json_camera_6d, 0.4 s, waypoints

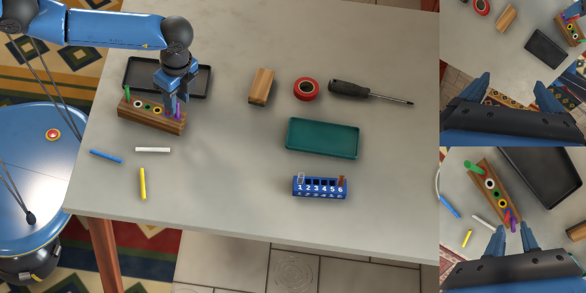R -98 -103 1671, -4 56 83, 64 -62 45, 33. L 9 -404 1666, -2 57 82, -96 22 -17, 94. Camera 1424, 4 -56 -83
{"right": {"position": [-0.098, -0.103, 1.671], "rotation": [-0.764, -0.548, 0.339, 0.644, -0.621, 0.448], "gripper": 0.033}, "left": {"position": [0.009, -0.404, 1.666], "rotation": [0.276, 0.794, -0.541, -0.961, 0.217, -0.172], "gripper": 0.094}}

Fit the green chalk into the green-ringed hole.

{"right": {"position": [-0.127, -0.130, 1.651], "rotation": [-0.629, -0.655, 0.419, 0.777, -0.506, 0.374], "gripper": 0.033}, "left": {"position": [0.009, -0.404, 1.666], "rotation": [0.276, 0.794, -0.542, -0.961, 0.217, -0.172], "gripper": 0.094}}
